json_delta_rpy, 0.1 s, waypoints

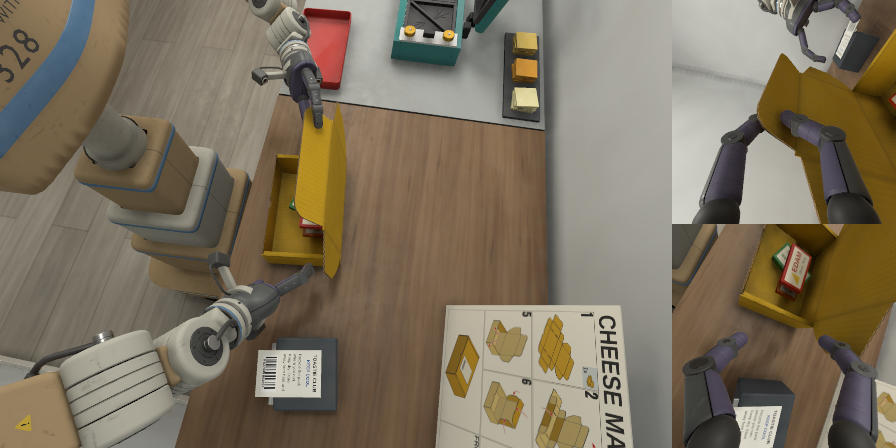R 450 -268 152, 19 54 -82, 86 31 41, 84, tips 0 -51 146, 0 49 147. L 478 -22 241, 38 -92 7, -18 -15 -97, 0, tips 0 4 144, 0 -13 148. Base. Camera 567 -358 724, -6 33 -94, 99 13 -2

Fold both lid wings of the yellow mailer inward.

{"right": {"position": {"x": 41.5, "y": -28.5, "z": 31.8}, "rotation": {"roll": 15.6, "pitch": 17.7, "yaw": -17.3}, "grip": 0.49, "thumb": {"thumb_x": 0.0, "thumb_y": 8.2, "thumb_z": 0.0}, "index": {"index_x": 0.0, "index_y": -15.9, "index_z": 0.0}}, "left": {"position": {"x": -4.8, "y": -0.7, "z": -29.5}, "rotation": {"roll": 1.5, "pitch": -24.5, "yaw": -0.4}, "thumb": {"thumb_x": 0.0, "thumb_y": -3.6, "thumb_z": -2.3}, "index": {"index_x": 0.0, "index_y": 24.9, "index_z": -12.2}}, "base": {"forward": -0.1, "left": 0.0, "turn_left": 0.0}}
